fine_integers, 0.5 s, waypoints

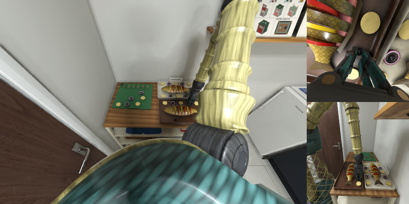R 362 -716 27, 1 0 -100, 76 -65 1, 15. Base. Head -40 51. Camera 109 -50 789, 49 -41 -77, -65 -76 0
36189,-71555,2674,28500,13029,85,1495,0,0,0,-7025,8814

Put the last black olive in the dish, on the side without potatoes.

36219,-71559,2612,28481,13033,53,2509,14,0,7,-6988,8812
